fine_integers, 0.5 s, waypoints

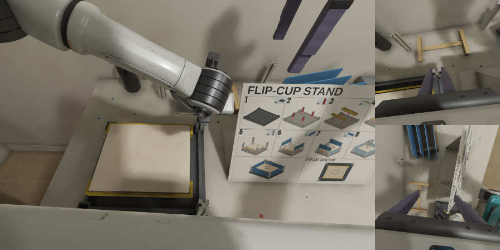R 499 -200 1118, 0 0 -100, -100 0 0, 115. L 476 -20 914, 53 1 -85, 2 -100 0, 24. Base. Head 3 56. Camera 141 4 1331, 56 3 -83, 5 -100 0
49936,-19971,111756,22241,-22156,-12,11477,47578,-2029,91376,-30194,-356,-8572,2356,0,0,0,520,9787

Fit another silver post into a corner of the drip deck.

49960,-19943,111752,22238,-22157,-11,11477,47582,-2064,90418,-30189,-335,-8491,135,0,1,0,514,9775
